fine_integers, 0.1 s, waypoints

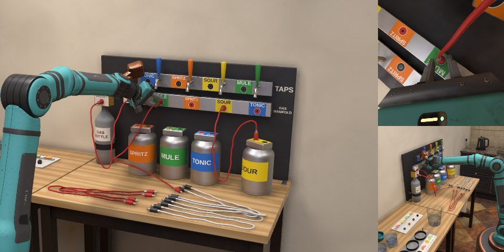R 870 -372 1076, 66 -64 -39, 19 64 -74, 30. Camera -1213 -556 1493, 97 2 -24, 3 -100 3
86974,-37157,107615,-1771,21359,-10712,3022

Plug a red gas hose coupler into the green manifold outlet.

86889,-37147,107597,-1824,21390,-10667,3402
